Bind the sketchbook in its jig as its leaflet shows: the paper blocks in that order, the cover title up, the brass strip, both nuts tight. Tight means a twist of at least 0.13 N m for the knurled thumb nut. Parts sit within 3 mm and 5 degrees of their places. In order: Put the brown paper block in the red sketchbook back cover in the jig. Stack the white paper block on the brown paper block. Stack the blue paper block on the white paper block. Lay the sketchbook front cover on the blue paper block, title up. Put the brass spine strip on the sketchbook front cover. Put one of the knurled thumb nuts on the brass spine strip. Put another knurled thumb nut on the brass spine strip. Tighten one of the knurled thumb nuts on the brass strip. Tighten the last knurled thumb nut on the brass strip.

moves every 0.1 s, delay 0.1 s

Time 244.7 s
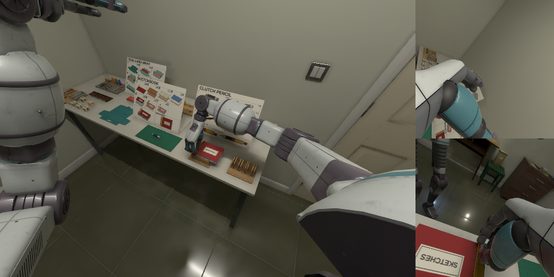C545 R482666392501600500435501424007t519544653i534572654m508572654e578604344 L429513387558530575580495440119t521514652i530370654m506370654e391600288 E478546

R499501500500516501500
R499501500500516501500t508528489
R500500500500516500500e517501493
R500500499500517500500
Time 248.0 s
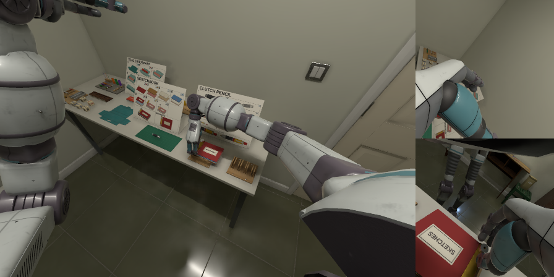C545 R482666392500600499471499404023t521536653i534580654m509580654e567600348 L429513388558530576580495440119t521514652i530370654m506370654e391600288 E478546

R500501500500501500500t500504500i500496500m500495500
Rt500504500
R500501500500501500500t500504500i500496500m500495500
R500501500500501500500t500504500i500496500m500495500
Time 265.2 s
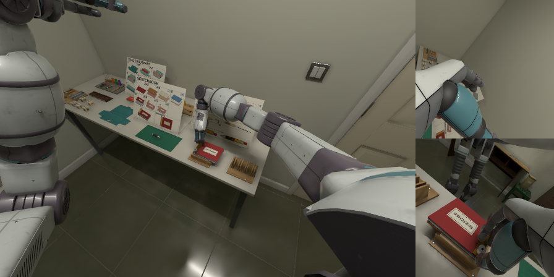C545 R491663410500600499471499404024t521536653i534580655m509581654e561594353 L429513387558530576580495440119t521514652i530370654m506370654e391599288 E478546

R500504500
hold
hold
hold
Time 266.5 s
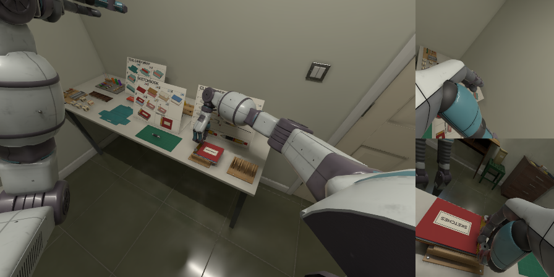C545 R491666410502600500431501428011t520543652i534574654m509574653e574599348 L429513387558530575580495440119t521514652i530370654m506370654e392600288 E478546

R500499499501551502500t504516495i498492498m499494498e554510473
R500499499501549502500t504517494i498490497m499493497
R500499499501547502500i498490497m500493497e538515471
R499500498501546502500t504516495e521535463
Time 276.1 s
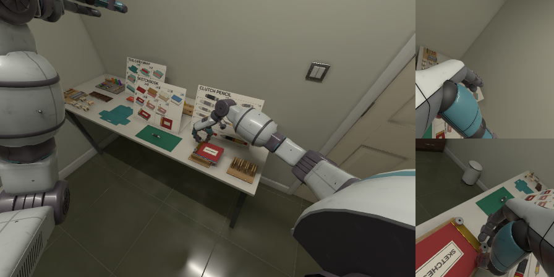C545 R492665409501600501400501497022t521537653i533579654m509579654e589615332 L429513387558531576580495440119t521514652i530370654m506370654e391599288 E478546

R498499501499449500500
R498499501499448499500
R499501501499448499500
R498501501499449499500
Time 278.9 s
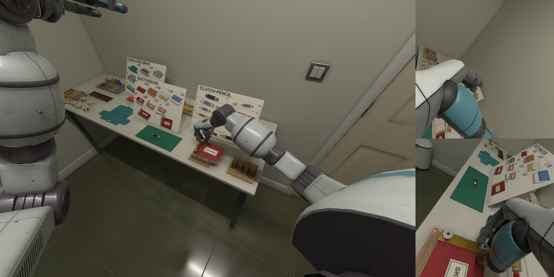C545 R491666409500600498432501573009t522543652i534572654m509573654e590631314 L429513387558530575580495440119t521514652i530370654m506370654e391599288 E478546

R498499499502551499500t501510497i499495498m500495498
R498499500501551499500t501509497
R498499500501551499500t501508498
R498499500501551498500i499496499m500495498
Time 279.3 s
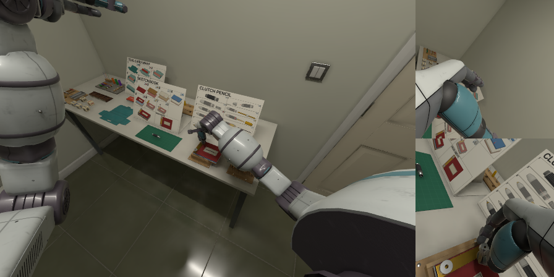C545 R491666409499600499487501599010t521542652i534572654m509573654e577640308 L429513388558530576580495440119t521514652i530370654m506370654e391600288 E478546

R498499500501552497500t501509498e435508501
R498499500500551498500e441498510
R498499500500537498500
R498499500500518498500t501507498
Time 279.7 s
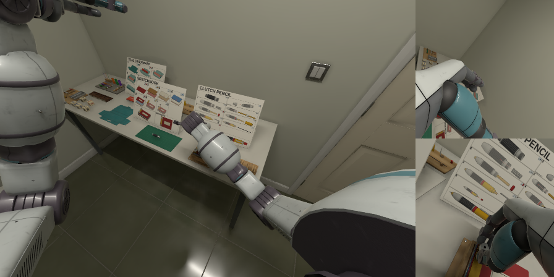C545 R491666409498600500555501584010t522542653i534572654m509573654e553644306 L429513387558530576580495440119t521514652i530370654m506370654e392600288 E478546

Rt501507498i499497499m499496499
Rt501506498m499497499
Rt500503499i499498499m500498499
Rt500502499i499499499m500499499
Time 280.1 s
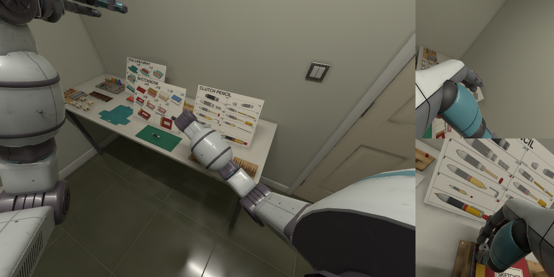C545 R490666409499600500567501574010t522542653i534572654m509573654e548643308 L429513388558530575580495440119t521514652i530370654m506370654e391600288 E478546

R500499500500499499500t500501500i500499500
R500499500500492499500t500500501i501500500m500500501
R501498500500475500500t500499500m500501500e534500499
R501498499500459501500i500501500
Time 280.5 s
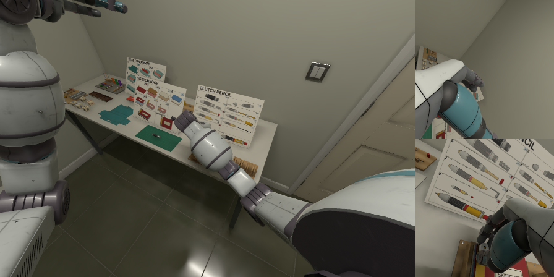C545 R490666410501600500561500579012t522541653i534573654m509574655e553643308 L429513388558530575580495440119t521514652i530370654m506370654e392600288 E478546

R502498499500451501500t500499499i499502500m500501499
R502497499500449501500t500496500i499504500m500504500e564488503
R501498500500448501500i499504500
R501499500499448502500t500498500
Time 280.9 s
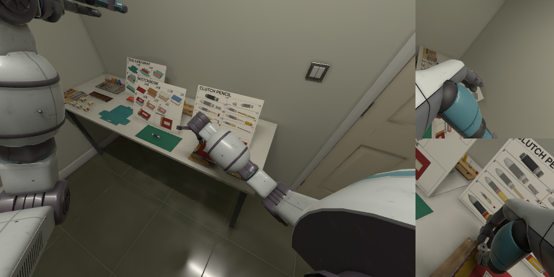C545 R490665409502600500508500600016t522539653i534576655m509575654e571641309 L429513388558530575580495440119t521514652i530370654m506370654e391600288 E478546

R501500500499449502500i500502500m500502500
R502499501499450502500
R501499501499451503500
R501499502498452503500t500499500
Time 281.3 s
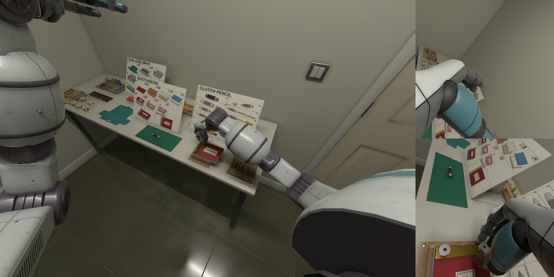C545 R491665409503600501441501580021t522537653i534579655m509579654e590630315 L429513388558530575580495440119t521514652i530370654m506370654e391600288 E478546

R501499502498453502500
R501498502498454501500e493479526
R500499501498452501500
R499500501498450501500
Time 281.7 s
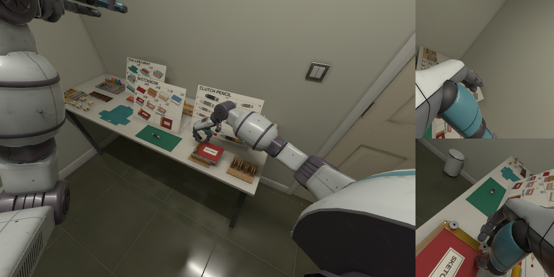C545 R491665409502600501404502528022t522537653i534579655m509579654e594619325 L429513388558530576580495440119t521514652i530370654m506370654e391600288 E478546

R499499502498449501500
R498499501498449500500
R498499501499449500500
R498499501499449499500
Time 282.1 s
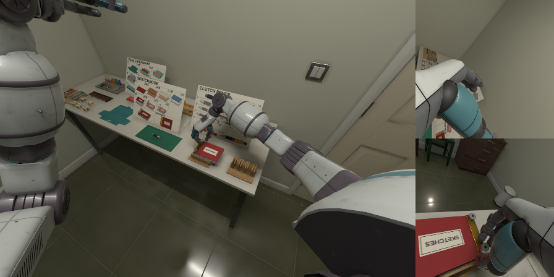C545 R492665409500600501409500459022t522537653i534579655m509579654e581612337 L429513387558531576580495440119t521514652i530370654m506370654e391599288 E478546

R499500501499448499500
R498501500499450498500
R498501500499465498500
R498500500499484498500
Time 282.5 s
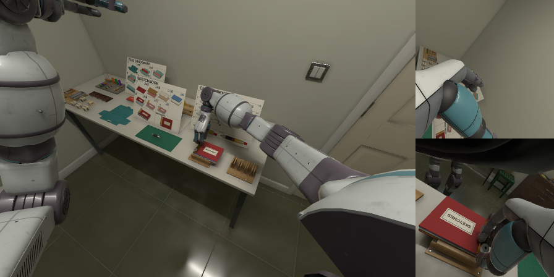C545 R491665410499600501457500410022t522537653i534579655m509579654e563603347 L429513387558531576580495440119t521514652i530370654m506370654e391599288 E478546

hold
R501499500
hold
hold
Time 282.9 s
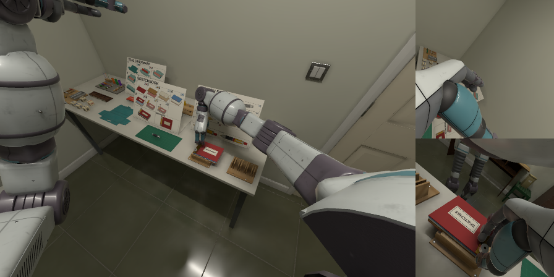C545 R491665410500600500470500405022t522537653i534579655m509579654e558600349 L429513387558530576580495440119t521514652i530370654m506370654e391600288 E478546

Ri500499500m500499500
R499500500500501500500t500503501i500496500m500496500
R500500500500502500500i500495500m500495500
R500500500500506500500t500504500i500495500m500495500
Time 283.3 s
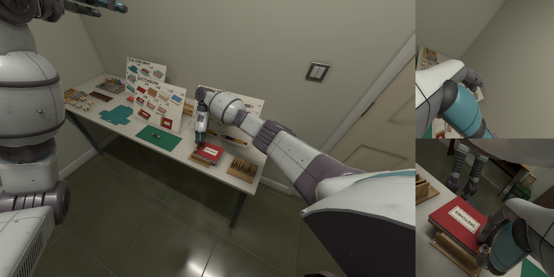C545 R491665410500600500470500405021t522537653i534578655m509578654e558601349 L429513387558530575580495440119t521514652i530370654m506370654e392600288 E478546

R501500500500521500500t500501500i500499500m500499500
R501500500500538500500t500507498i499497499m500497499
R502501499500549501500t501514496i499494498m500495497
R502500499501551501500t502519494i499491497m500491496e552525472
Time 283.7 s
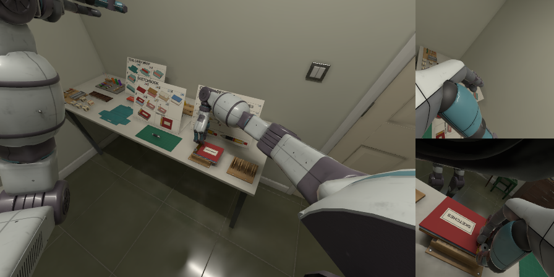C545 R491666410502600499438501422013t521541653i533574654m509574654e569607344 L429513387558530575580495440119t521514652i530370654m506370654e392600288 E478546

R501500499501551501500
R500499499501551502500
R500499499501550502500t502515495i498494498
R500499499501549502500t502513496m499493497
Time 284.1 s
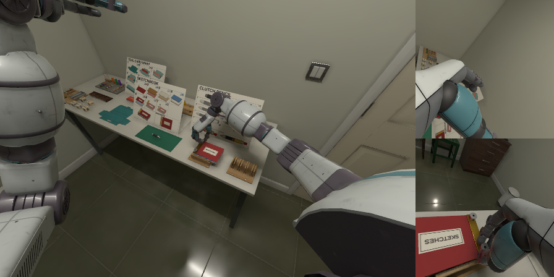C545 R491666410502600499404502472009t521543652i534572654m509573654e583614335 L429513387558530575580495440119t521514652i530370654m506370654e391600288 E478546

R499499498502549502500i499495498e522526464
R499499498502549501500t502512497m499494498e510532462
R499499498502549501500
R499499499501548500500t502511497
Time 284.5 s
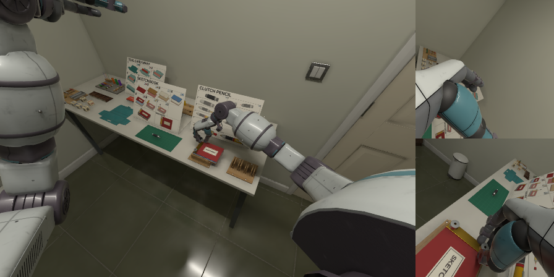C545 R491666409501600499408501539009t521543652i534572654m509573654e592623322 L429513388558530575580495440119t521514652i530370654m506370654e391600288 E478546

R498499499501549500500t502510497m500495498e480530473
R498500500502550500500t502509497i499495499
R498500499502551499500i499496499
R498499500501551498500t502508498m500496498
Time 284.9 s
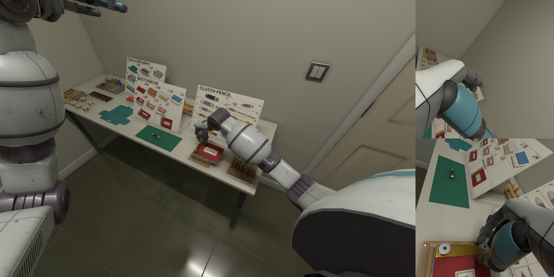C545 R491666409499600499461501592010t522543653i534573654m509573654e582638309 L429513387558530575580495440119t521514652i530370654m506370654e391600288 E478546

R498499500501552498500
R498499500501552498500
R498499500501551498500e437508500
R498499500501550498500t501508498m500497499e443498510
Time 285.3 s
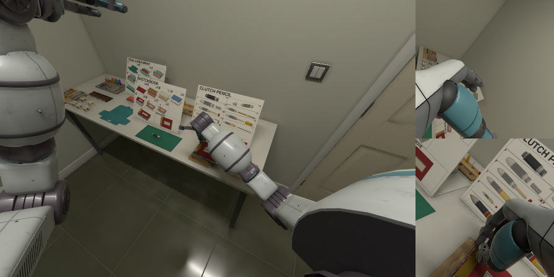C545 R491666409498600499522501597010t522542653i534573654m509573654e564644305 L429513387558530576580495440119t521514652i530370654m506370654e391599288 E478546

R498499500500537497500
R498499500500518497500t501507498
R500499500500505498500i499496499
hold
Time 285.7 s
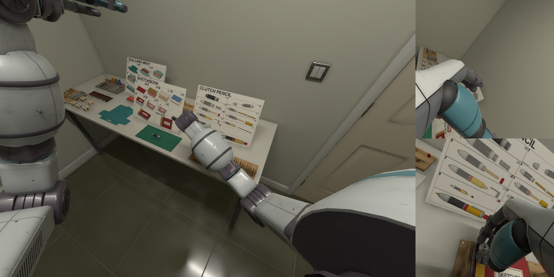C545 R491666409499600500567501575010t522542653i534573654m509573654e548643307 L429513387558530576580495440119t521514652i530370654m506370654e392599288 E478546

Rt501504499i499497499m500498499
Ri499498499
Rt501503499
Rm500498499
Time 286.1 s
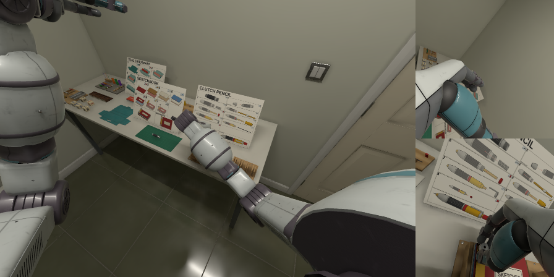C545 R490666409500600500567500574011t522542653i534573654m509574654e547643308 L429513387558530576580495440119t521514652i530370654m506370654e391599288 E478546

R500499500500499500500t500502500i500499500m500499500
R500499500500498500500t500501500i501500500m500501500
R500499500500484500500t500499500i500501500
R500498500500466500500m500501500e545500498
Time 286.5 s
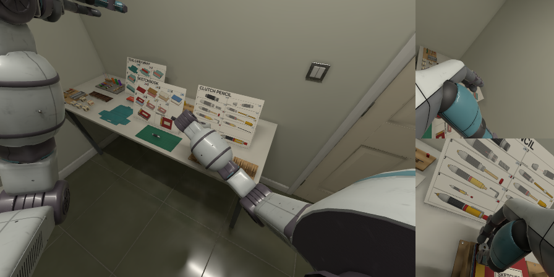C545 R490666409500600500566500575012t522541653i534574654m509574655e548643308 L429513387558530575580495440119t521514652i530370654m506370654e391599288 E478546

R502498499500453500500t500499500i500501500m500501500
R502497499500449501500t500498500i500502500m500502500
R502498499499449502500t500497500i500504500m500504500e564486504
R501499500499449502500m500503500
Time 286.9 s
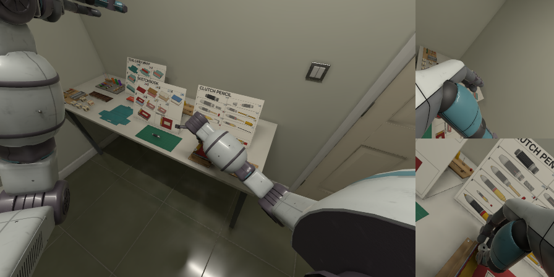C545 R490665409502600500516500599015t522540653i534575654m509576654e567642308 L429513387558530575580495440119t521514652i530370654m506370654e391600288 E478546

R501500500499448502500
R501500500499448502500m500501500
R502499501499450502500
R502498502499452503500t500499500i500501500
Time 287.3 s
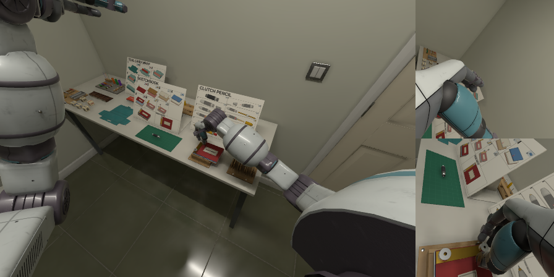C545 R491665409503600500440501580021t522537653i534579654m509579654e592629316 L429513387558530575580495440119t521514652i530370654m506370654e391599288 E478546

R501499502498453503500
R501499502498454502500e499477525
R500500501499453501500
R499500501498451501500
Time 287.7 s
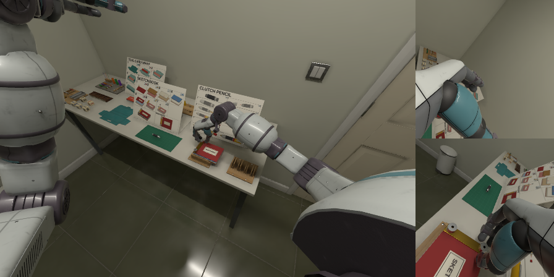C545 R491665409502600500406501535022t522537653i534579654m509579654e594621324 L429513387558530576580495440119t521514652i530370654m506370654e391599288 E478546

R499500501498450501500
R499498502498449501500
R499499501499449500500
R498499501499448499500
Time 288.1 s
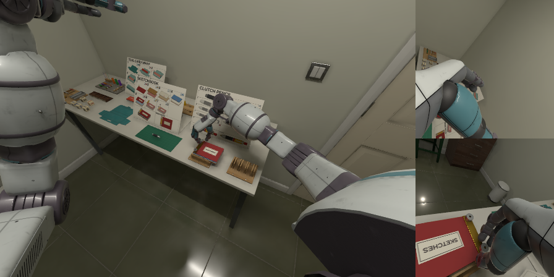C545 R492665409500600501405500468022t522537653i534579654m509579654e584613335 L429513387558531576580495440119t521514652i530370654m506370654e391599288 E478546

R498501500499448499500
R498501500499449499500
R499501500499456498500
R499499501499474498500
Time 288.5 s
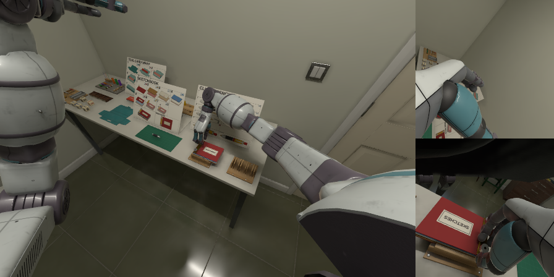C545 R491665410498600501450500414022t522537653i534580654m509579654e565604346 L429513387558531576580495440119t521514652i530370654m506370654e391599288 E478546

hold
hold
hold
R500501500500501499500t500501500m500499500
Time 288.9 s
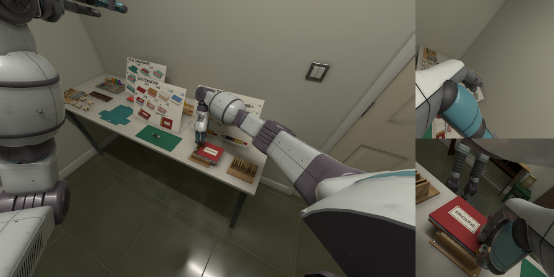C545 R491665410500600500471500404022t522537653i534580654m509579654e558601349 L429513387558530575580495440119t521514652i530370654m506370654e391600288 E478546

R500501500500502499500t500504500i500496500m500495500
R500501499500503500500t500505500
R500500500500506500500i500496500m500495500
R501500500500521500500t500502500i499500500m500499500
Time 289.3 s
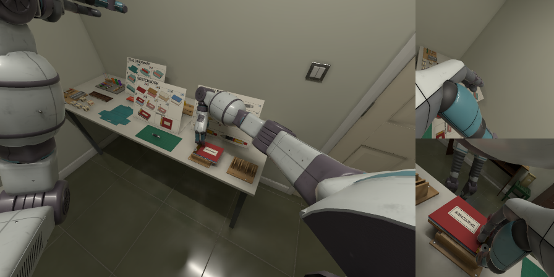C545 R491665410500600500468500405017t522539653i534577654m509576655e559601349 L429513387558530575580495440119t521514652i530370654m506370654e392600288 E478546

R501500500500538500500t501511497i499496499m500495498
R502501499500548501500t502519494i499493497m499492496
R502500499501551501500t502520493i499491497m499490495
R501499499501551501500i499492498m499490496e551524469
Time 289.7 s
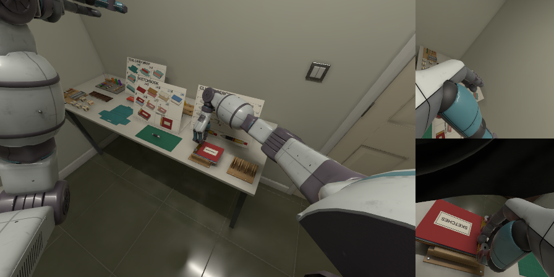C545 R491666410501600499431501427011t521543653i533574654m509574654e569607344 L429513387558530575580495440119t521514652i530370654m506370654e392600288 E478546

R500499498501551501500
R500499498501550502500t502516495
R500499498501550502500t502514496i499494498m500492497
R499499498501549502500t502513496m500493497e522527463
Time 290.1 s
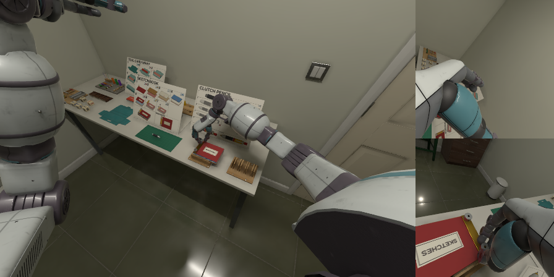C545 R491665409502600499401502489009t521544652i534573654m509573654e587616332 L429513387558530575580495440119t521514652i530370654m506370654e391599288 E478546

R499499498502548501500t502511497i499496499m500494498e509532462
R499500498502548501500t501509497m500495498
R499499499502549500500t501508498i499497499m500496498
R498499499502549500500t501507498i499497499m500496498e479530473
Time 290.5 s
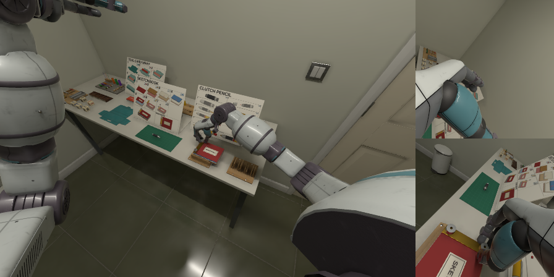C545 R491666409500600498416501554010t522543653i534574654m509573654e592627319 L429513387558530575580495440119t521514652i530370654m506370654e391600288 E478546

R498499499501550499500t501506498
R498500499501551499500i499498499
R498499500502552499500
R498499500502551498500t501508498i499497499
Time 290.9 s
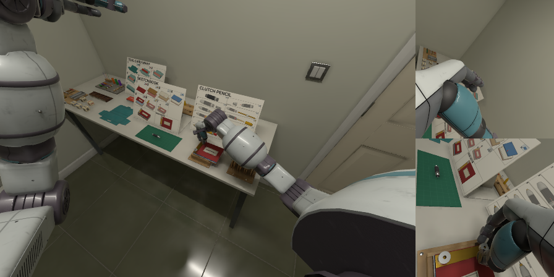C545 R491666409499600498469502595011t521542653i533574654m509573654e581638309 L429513387558530575580495440119t521514652i530370654m506370654e391599288 E478546

R498499500501551498500t502511497i499495499m499494498
R498499500500551498500t502513496i499494498m499493497e436506501
R498499500500551498500e443497510
R499499500501537497500t501512497
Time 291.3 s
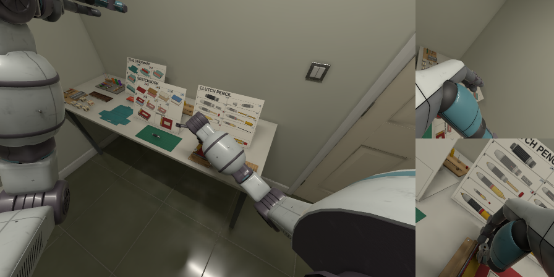C545 R491666409498600499539502592010t522543653i533573654m509573654e558645305 L429513387558530576580495440119t521514652i530370654m506370654e391599288 E478546

R499499500501518497500t501511497m500494498
hold
Rt502510497i499495499
Rt501506498i500497499m500496498
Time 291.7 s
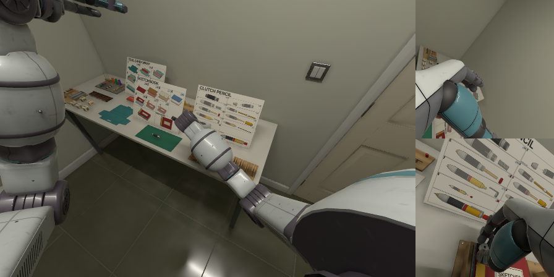C545 R491666409500600500567500574010t521543653i533573654m509573654e547644307 L429513387558530575580495440119t521514652i530370654m506370654e392600288 E478546

hold
Rt501505499i500498499m500497499
Rt500502500i500499500m500499500
R500499500500498500500t500501500i499500500m500500501
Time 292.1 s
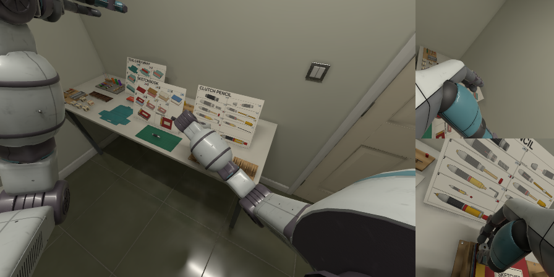C545 R491666409500600500567500574010t522542653i534573654m509573654e547644307 L429513387558530576580495440119t521514652i530370654m506370654e391599288 E478546

R500499500500484500500t500500499i499501500m500501500
R501498500499466500500t500500499e544500498
R502498499499453500500t500499500i500501500m500501499
R502497500500449501500t500498500i500502500m500502499
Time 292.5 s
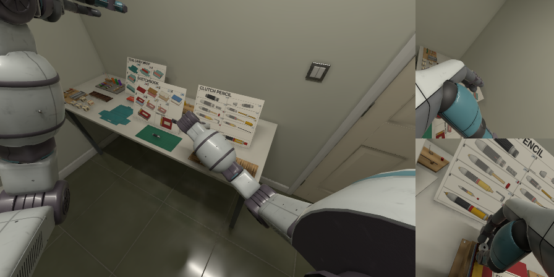C545 R491666409501600500549500587013t522541653i533575654m509574655e555644307 L429513387558530575580495440119t521514652i530370654m506370654e392600288 E478546

R502499499500449502500t500496500i500504500m500504500e564487504
R502499500499449502500t500497500i500504500
R501499500499448502500t500499500i500502500
R501499500499448502500t500499500m500502500
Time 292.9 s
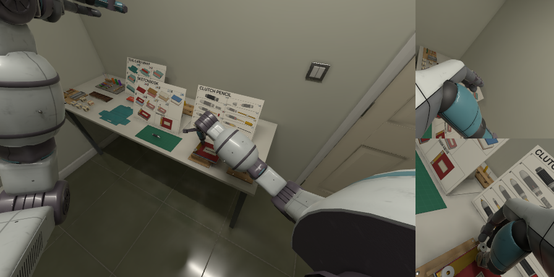C545 R491665409502600500481501598020t522538653i533579654m509577654e579638310 L429513387558530575580495440119t521514652i530370654m506370654e391600288 E478546

R502499501499450502500
R502499501498451503500i501500500
R501500501498452503500
R501499502498453502500e499477526
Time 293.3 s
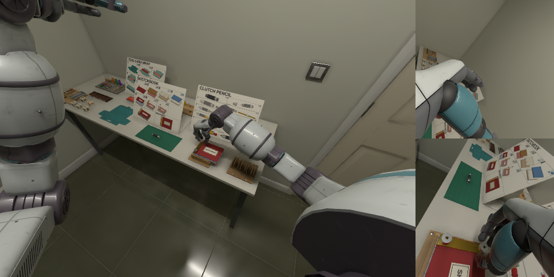C545 R491665409502600500422502562022t522537653i533579654m509579655e594626318 L429513387558530576580495440119t521514652i530370654m506370654e391599288 E478546

R501499502499452501500
R499499502498451501500
R499499502498449501500
R499499501498449501500
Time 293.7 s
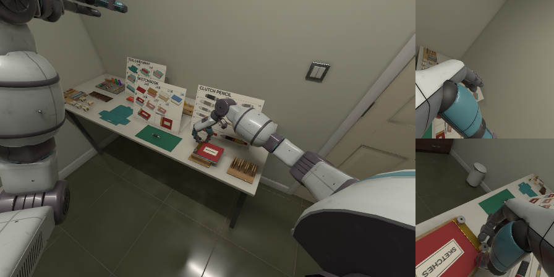C545 R492665409501600501400501501022t522537653i534579654m509579655e590618329 L429513387558530576580495440119t521514652i530370654m506370654e391599288 E478546

R499500501498449500500
R499500501499449499500
R498499501499448499500
R498501500499448499500
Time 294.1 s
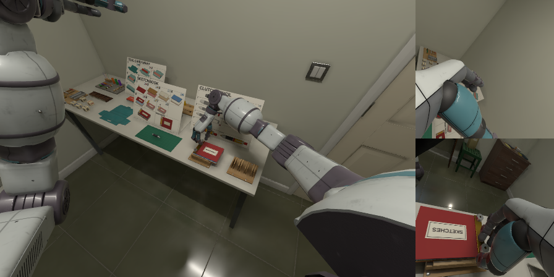C545 R492665409499600501424500435022t522537653i534579654m509579655e574609341 L429513387558531576580495440119t521514652i530370654m506370654e391599288 E478546

R498501500499458498500
R499500500499476498500
hold
hold
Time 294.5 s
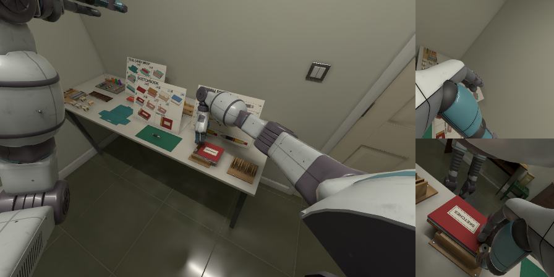C545 R491665410499600500470500405022t522537653i534579654m509579655e559601349 L429513387558530576580495440119t521514652i530370654m506370654e392599288 E478546

hold
R500500500500502500500i500499500m500499500
Rt500503500i500496500m500495500
R500500501500503500500
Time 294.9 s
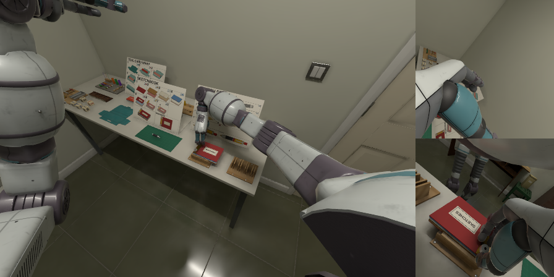C545 R491665409500600500469500405022t522537653i534579654m509579655e558601349 L429513387558530576580495440119t521514652i530370654m506370654e391599288 E478546

R500499501500506500500i500496500m500495500
R501500500500521500500t500503501i500497500
R501501499500538500500m500499500
R502501499500549500500t500499500i499500500
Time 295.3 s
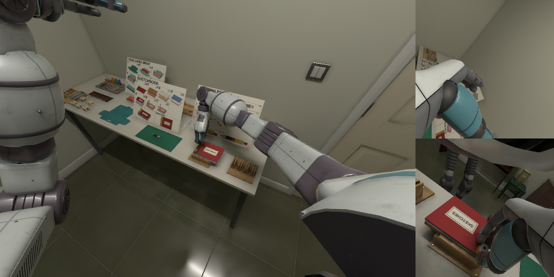C545 R491665410500600500458500409014t522540653i534575654m509574655e561603348 L429513387558530575580495440119t521514652i530370654m506370654e392599288 E478546

R502500500501551501500t501507497i499497499m500495498
R502500499501551501500t501515495i499493498m500491496e550523469
R501499499501551502500t501515495
R501499499501550502500t502515496i499493498m499490496
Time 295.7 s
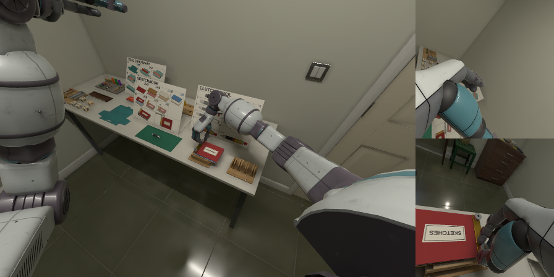C545 R491665409502600499410501456011t522542652i533573654m509574655e579612338 L429513387558530575580495440119t521514652i530370654m506370654e391599288 E478546

R500499499501549502500t502514496
R499499499501549501500t502513497m499491497e520527464
R499499499502549501500t501510497i499495498m500493497e507533462
R499500499502549501500t501509497m500495497
